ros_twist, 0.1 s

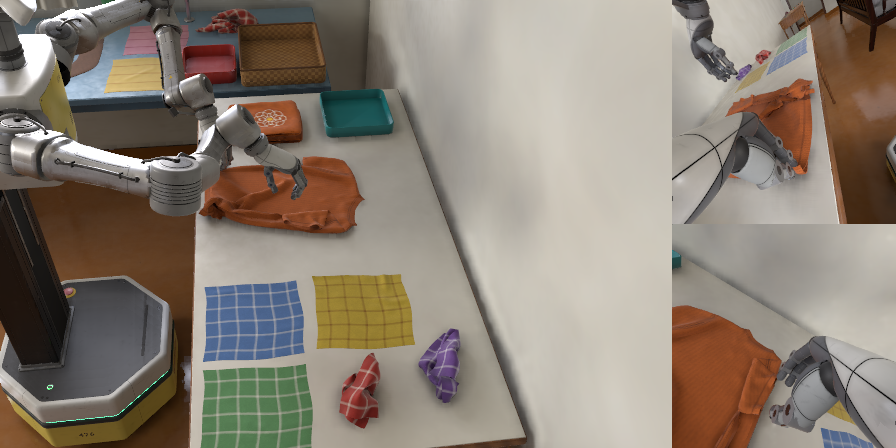R 668 -116 134, 0 0 -100, 97 -24 0, 36, tips 14 24 134, 25 77 136, 7 77 135, -11 77 131. L 483 145 22, 0 0 -100, -46 89 0, 0, tips 18 -45 134, 27 -54 136, 5 -53 135, -11 -51 131. Base. Camera 590 -1510 1288, 11 73 -68, 99 -14 2

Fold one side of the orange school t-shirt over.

right_twist: {linear: {x: 0.149, y: -0.046, z: -0.032}, angular: {x: 0.00, y: 0.00, z: 0.00}}
right_gripper: {position: 0.037}
right_thumb: {thumb_x: 0.000, thumb_y: 0.000, thumb_z: 0.000}
right_index: {index_x: 0.000, index_y: 0.000, index_z: 0.000}
right_middle: {middle_x: 0.000, middle_y: 0.000, middle_z: 0.000}
right_ring: {ring_x: 0.000, ring_y: 0.000, ring_z: 0.000}
left_twist: {linear: {x: 0.000, y: 0.000, z: 0.000}, angular: {x: 0.00, y: 0.00, z: 0.00}}
left_gripper: {position: 0.000}
left_thumb: {thumb_x: 0.000, thumb_y: 0.000, thumb_z: 0.000}
left_index: {index_x: 0.000, index_y: 0.000, index_z: 0.000}
left_middle: {middle_x: 0.000, middle_y: 0.000, middle_z: 0.000}
left_ring: {ring_x: 0.000, ring_y: 0.000, ring_z: 0.000}
cmd_vel: {linear: {x: 0.000, y: 0.000}, angular: {z: 0.00}}
